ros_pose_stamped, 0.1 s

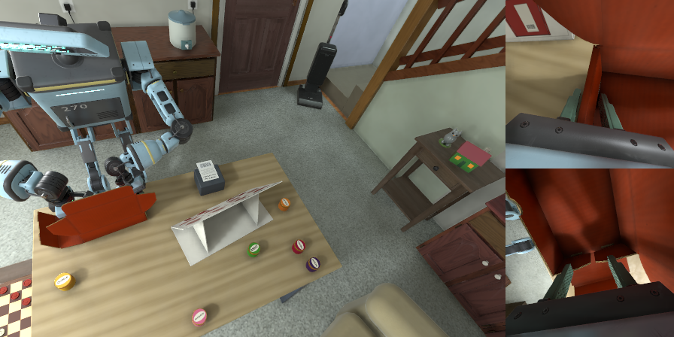R 540 -140 82, 0 0 -100, 100 -2 0, 64. L 550 99 24, 54 29 -79, 5 -95 -31, 34. Base. Camera 1197 115 1075, -49 40 -78, 44 88 17
right_pose: {position: {x: 0.5401, y: -0.1405, z: 0.0822}, orientation: {x: -0.715, y: -0.699, z: 0.002, w: 0.000}}
right_gripper: {position: 0.0645}
left_pose: {position: {x: 0.5497, y: 0.0985, z: 0.0242}, orientation: {x: -0.946, y: 0.020, z: -0.281, w: 0.158}}
left_gripper: {position: 0.0338}
base: {forward: 0.0000, left: 0.0000, turn_left: 0.000}

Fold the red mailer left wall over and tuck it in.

right_pose: {position: {x: 0.5417, y: -0.1419, z: 0.1022}, orientation: {x: -0.721, y: -0.693, z: 0.002, w: 0.004}}
right_gripper: {position: 0.0405}
left_pose: {position: {x: 0.5499, y: 0.1008, z: 0.0051}, orientation: {x: -0.943, y: 0.015, z: -0.297, w: 0.150}}
left_gripper: {position: 0.0188}
base: {forward: 0.0000, left: -0.0001, turn_left: 0.000}
